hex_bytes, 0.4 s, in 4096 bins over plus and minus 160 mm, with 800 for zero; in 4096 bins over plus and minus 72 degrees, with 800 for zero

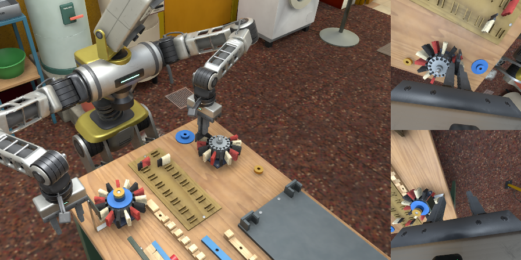R -301 824 554, 0 100 0, -78 0 -62, 50. L 47 865 966, 0 100 -1, -76 1 65, 8. Base. Camera 1010, 2 67 74, 100 -2 0

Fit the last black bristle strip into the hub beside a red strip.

8008008008008008008AD3F16936E87F97FC754FF1800800800
